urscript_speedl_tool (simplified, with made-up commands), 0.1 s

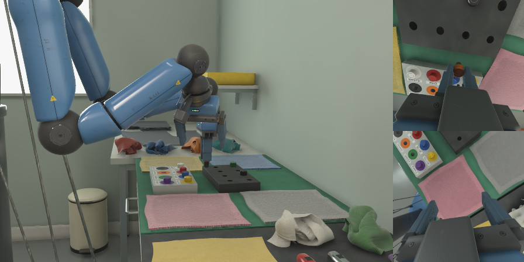R 17 177 991, 12 88 45, 97 0 -25, 94. L 35 282 1278, 1 100 0, 19 0 -98, 23. Base. Camera 1181, 0 15 99, 100 -1 0

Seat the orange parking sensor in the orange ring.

right: speedl(in_tool([0.000, 0.000, 0.000, 0.00, 0.00, 0.00]), a=5)
right: rq_move(0)
left: speedl(in_tool([-0.169, -0.074, -0.006, 0.00, 0.00, 0.00]), a=5)
left: rq_move(255)
set_base([0.000, 0.000, 0.00])
